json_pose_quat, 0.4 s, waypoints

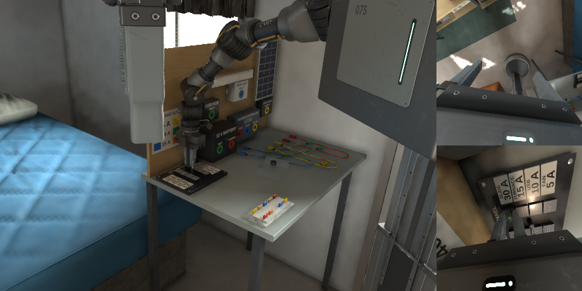R 330 -693 840, 0 0 -100, -60 80 0, 16. L 564 290 1371, 0 0 -100, 0 -100 0, 110. Base. Camera 581 582 1453, -25 -89 -38, -97 25 5
{"right": {"position": [0.330, -0.693, 0.840], "rotation": [0.000, 0.313, -0.950, -0.001], "gripper": 0.016}, "left": {"position": [0.564, 0.290, 1.371], "rotation": [0.000, 1.000, 0.000, 0.000], "gripper": 0.110}, "base": [0.000, 0.000, 0.000]}

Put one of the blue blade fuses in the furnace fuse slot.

{"right": {"position": [0.315, -0.670, 0.871], "rotation": [0.001, 0.313, -0.950, 0.000]}, "left": {"position": [0.564, 0.290, 1.370]}}
